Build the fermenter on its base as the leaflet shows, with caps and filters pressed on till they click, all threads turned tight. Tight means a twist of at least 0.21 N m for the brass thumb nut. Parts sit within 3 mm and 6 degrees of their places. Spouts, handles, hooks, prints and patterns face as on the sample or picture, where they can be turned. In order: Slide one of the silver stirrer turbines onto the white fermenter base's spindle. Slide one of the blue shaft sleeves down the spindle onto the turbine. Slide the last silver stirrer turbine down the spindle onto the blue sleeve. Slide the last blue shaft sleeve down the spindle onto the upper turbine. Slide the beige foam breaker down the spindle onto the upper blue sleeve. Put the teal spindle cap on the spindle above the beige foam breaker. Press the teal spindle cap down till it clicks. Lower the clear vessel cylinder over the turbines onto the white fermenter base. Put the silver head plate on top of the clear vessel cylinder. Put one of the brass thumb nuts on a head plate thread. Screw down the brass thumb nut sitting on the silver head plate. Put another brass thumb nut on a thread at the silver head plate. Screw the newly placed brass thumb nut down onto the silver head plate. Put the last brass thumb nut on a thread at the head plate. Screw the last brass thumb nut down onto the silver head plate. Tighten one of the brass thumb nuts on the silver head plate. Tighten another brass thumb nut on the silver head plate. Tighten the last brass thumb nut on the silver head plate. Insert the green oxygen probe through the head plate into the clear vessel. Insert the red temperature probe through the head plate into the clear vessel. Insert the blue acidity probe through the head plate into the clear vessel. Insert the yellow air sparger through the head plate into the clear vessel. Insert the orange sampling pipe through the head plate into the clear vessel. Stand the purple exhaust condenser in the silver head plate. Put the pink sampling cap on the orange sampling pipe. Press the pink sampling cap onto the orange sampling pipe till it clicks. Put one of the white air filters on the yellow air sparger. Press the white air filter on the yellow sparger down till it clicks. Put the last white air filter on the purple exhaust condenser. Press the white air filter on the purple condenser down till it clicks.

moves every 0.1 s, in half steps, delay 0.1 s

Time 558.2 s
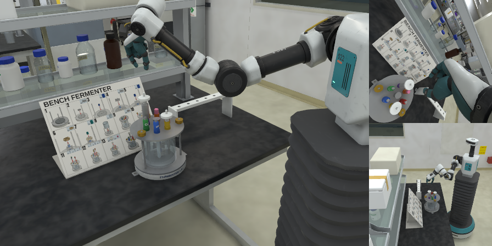C529 R459583504515597518423500564020t515523624i515572625m507543574r490541566l479539560e531586474

hold
hold
hold
hold
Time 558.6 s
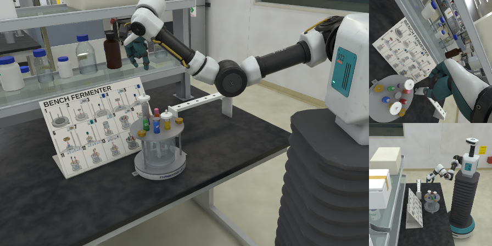C529 R459583504515597518423500564020t515523624i515572625m507543574r490541566l479539560e531586474

done
